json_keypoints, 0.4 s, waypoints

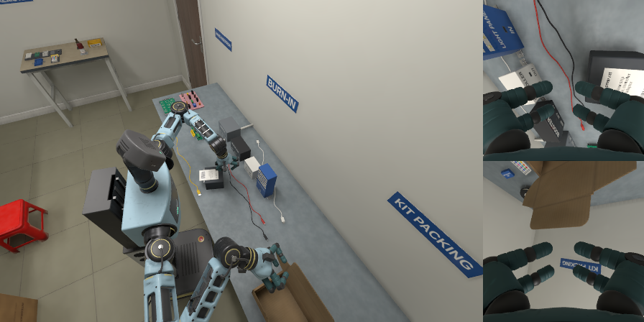R 464 -388 392, 77 -28 -58, 24 96 -14, 25, tips 19 -20 109, 19 20 109, -19 20 109, -19 -20 109. L 401 230 150, 24 1 -97, -96 13 -23, 26, tips 19 21 109, 19 -21 109, -19 -20 109, -19 21 109. Base. Camera 279 -506 1146, 16 61 -78, 97 -23 2
{"right": {"points": [372.1, -355.3, 461.6, 459.1, -409.8, 395.5, 469.8, -366.8, 389.3], "thumb": [18.6, -20.5, 108.8], "index": [18.6, 20.4, 109.1], "middle": [-18.6, 20.4, 109.1], "ring": [-18.6, -20.5, 109.1]}, "left": {"points": [372.6, 228.5, 266.7, 378.9, 233.1, 144.8, 423.0, 227.1, 155.4], "thumb": [18.6, 21.0, 109.0], "index": [18.6, -20.8, 109.0], "middle": [-18.6, -20.4, 109.1], "ring": [-18.6, 20.7, 109.0]}, "base": [0.0, 0.0, 0.000]}

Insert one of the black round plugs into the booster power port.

{"right": {"points": [371.6, -354.0, 462.3, 458.5, -408.7, 396.2, 469.3, -365.4, 389.9], "thumb": [18.6, -20.2, 108.0], "index": [18.6, 20.5, 108.7], "middle": [-18.6, 20.5, 108.7], "ring": [-18.6, -20.5, 108.7]}, "left": {"points": [372.2, 360.6, 213.9, 360.2, 358.7, 92.3, 404.7, 368.7, 96.4], "thumb": [18.6, 20.6, 109.6], "index": [18.6, -21.1, 109.2], "middle": [-18.6, -20.6, 109.2], "ring": [-18.6, 21.1, 109.2]}, "base": [0.0, -0.2, 0.000]}
